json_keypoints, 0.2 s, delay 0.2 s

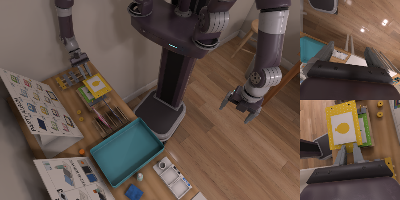R 401 -311 887, 17 57 -80, 96 -29 0, 23. L 302 452 1110, 0 0 -100, 0 100 0, 94. Base. Camera 828 361 1765, -48 -27 -83, -56 82 6
{"right": {"points": [380.5, -379.3, 983.3, 380.8, -304.6, 887.0, 421.7, -317.2, 886.9]}, "left": {"points": [302.0, 452.5, 1230.0, 301.8, 509.4, 1110.0, 301.8, 395.4, 1110.1]}, "base": [0.0, 0.0, 0.000]}

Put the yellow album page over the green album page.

{"right": {"points": [391.9, -383.0, 981.3, 402.9, -311.3, 885.2, 422.1, -317.2, 885.1]}, "left": {"points": [301.9, 452.6, 1230.0, 301.8, 509.5, 1109.9, 301.8, 395.5, 1110.0]}}
